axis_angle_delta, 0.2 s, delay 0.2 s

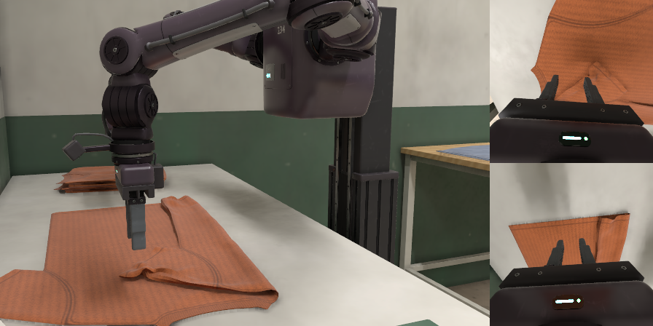R 468 -242 132, 0 1 -100, -100 0 0, 30. L 515 313 102, 0 0 -100, 1 -100 0, 50. Base. Camera 594 1052 341, -33 -93 -16, -94 34 0

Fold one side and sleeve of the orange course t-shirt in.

right position: 0.0 0.0 0.0; rotation: 0.31 0.95 0.04 0.1
left position: 0.2 -0.4 -0.1; rotation: 0.00 0.02 -1.00 4.5; gripper: 3.6
